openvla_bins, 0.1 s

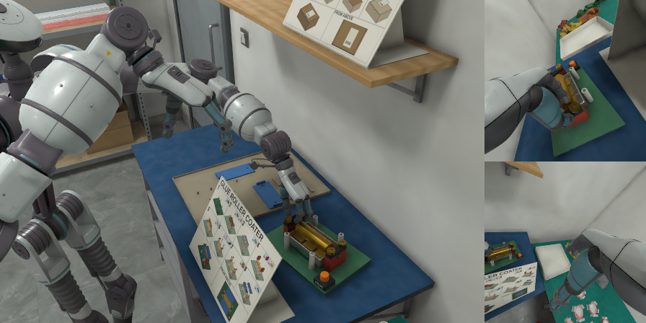R -98 -54 939, 6 83 56, 92 17 -34, 119, tips 21 -14 152, 30 130 154, 6 130 155. L 180 184 1519, 6 83 55, -60 -41 68, 28, tips 23 -32 154, 30 -81 154, 6 -80 154. Base. Camera 1118, -6 -83 -56

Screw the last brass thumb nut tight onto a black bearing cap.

128 128 128 128 128 128 255 128 128 128 128 128 128 128 128 128 118 128 128 128 128 128 53 128 128 128 128 128 128 128 128 128 128 128 128
